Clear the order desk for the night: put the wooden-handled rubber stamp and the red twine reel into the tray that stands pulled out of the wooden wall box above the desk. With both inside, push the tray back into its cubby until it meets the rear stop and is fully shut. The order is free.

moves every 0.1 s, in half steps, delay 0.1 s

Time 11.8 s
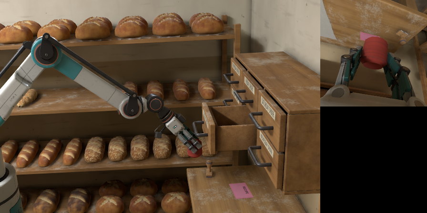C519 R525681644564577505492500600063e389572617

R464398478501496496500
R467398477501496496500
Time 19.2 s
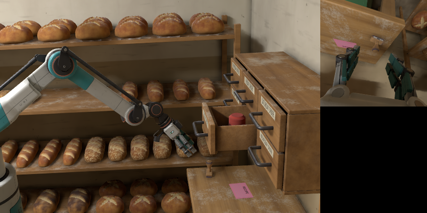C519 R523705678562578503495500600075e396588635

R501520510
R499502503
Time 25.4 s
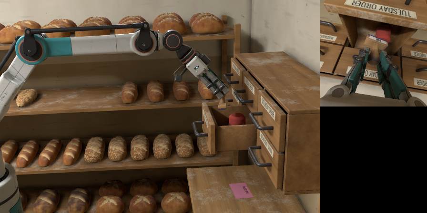C519 R549613600567574496507500600028e383565601

R516554459500506506500
R518556471500504506500
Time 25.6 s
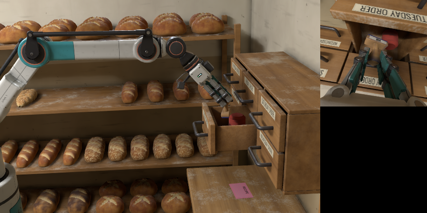C519 R550618596566575495508500600028e386567599

R523556480499504504500
R525554486501504504500
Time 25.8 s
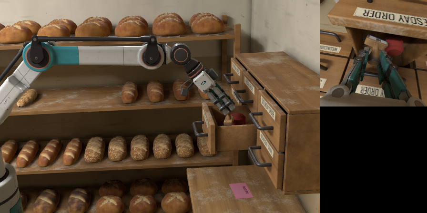C519 R553626592563577493510500599028e390571598

R525548492
R523542495501502502500
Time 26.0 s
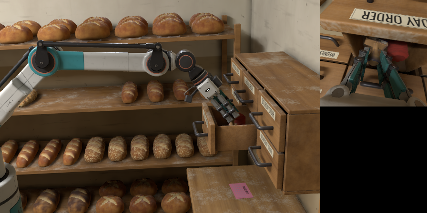C519 R556632591562578493512500599028e394575598

R517534495
R510526497
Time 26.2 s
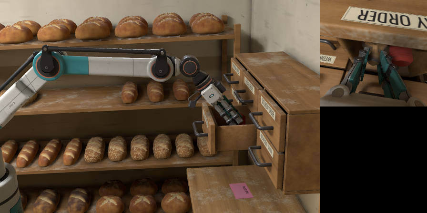C519 R559637591562578493513500599028e397579598

R502512499
R498500501500500500516
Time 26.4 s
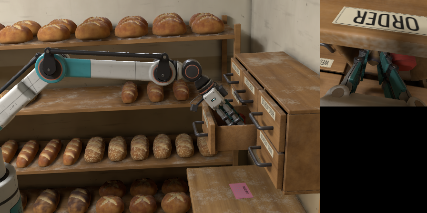C519 R560640590562578493513500599028e399581597

hold
hold
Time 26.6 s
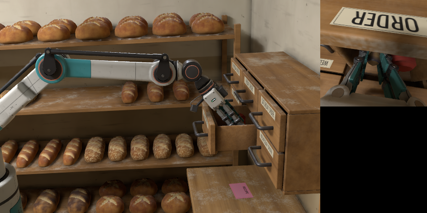C519 R560640590562578492513500599028e399581598

hold
hold
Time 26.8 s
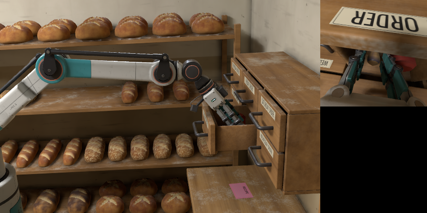C519 R560640591561579492513500599044e399581598

hold
hold
hold
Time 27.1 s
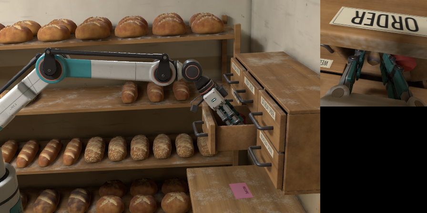C519 R560640591561579493513500599044e399581598

R481488500
R465478503498500501500
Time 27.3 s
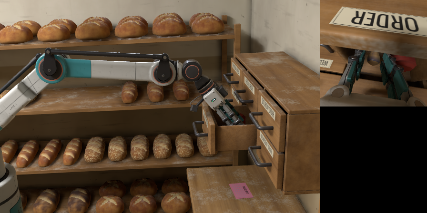C519 R560640591561579493513500599044e399581598

R459466503
R463456501499498498460
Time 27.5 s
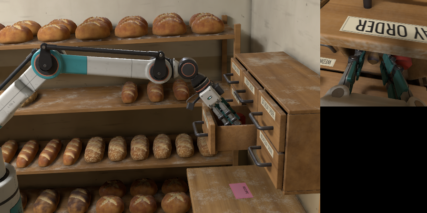C519 R557638591561579492513500599044e396577598

R468444498501496496460
R466434492500492494460
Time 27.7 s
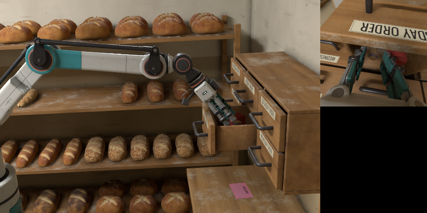C519 R552632591562578492511500599044e392573598

R448432483499488490460
R429440476500484485475
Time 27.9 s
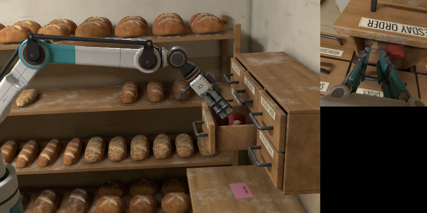C519 R548625590565576495508500600014e387568597

R413466471501482483500
R408498468501480483500
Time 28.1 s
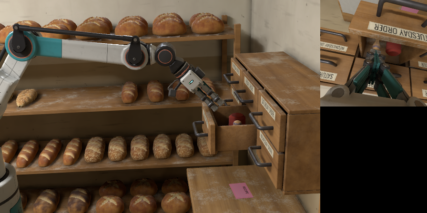C519 R540619587569572499501500600000e377560596

R414530469501478483500
R425552469501480483500
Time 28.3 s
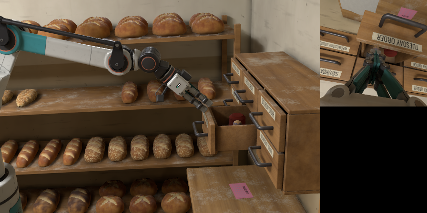C519 R529621584574567505494500600000e367554594

R443564472501482485500
R459568475503484489500
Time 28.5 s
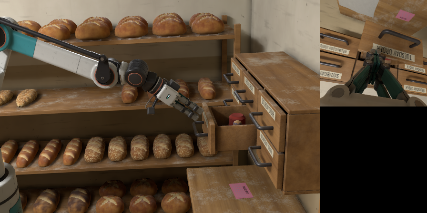C519 R522628581578561510486501599000e360551593

R479564479503486491500
R497558484502488493500
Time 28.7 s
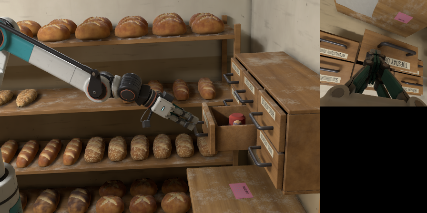C519 R518635578580558516481500598000e360551591

R515540489501492496500
R530522495501494497500
